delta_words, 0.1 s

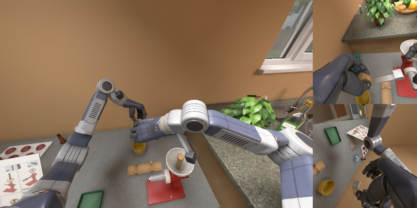R -46 346 294, -21 77 60, -94 0 -33, 46, tips 15 16 124, 21 77 125, 4 77 126, -12 78 122, -28 80 109. L -86 376 410, 18 93 -33, -82 -4 -57, 14, tips 15 -32 124, 22 -60 125, 4 -62 125, -13 -56 122, -27 -58 109. Base. Camera 723, 0 54 84, 100 0 0

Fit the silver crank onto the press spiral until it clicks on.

R down 3 away 2 tipaway 0t500500500i500500500r500500500l500500500 L right 0 close 14t502478492i498513495m501509496r500499500l500500500 B500500500
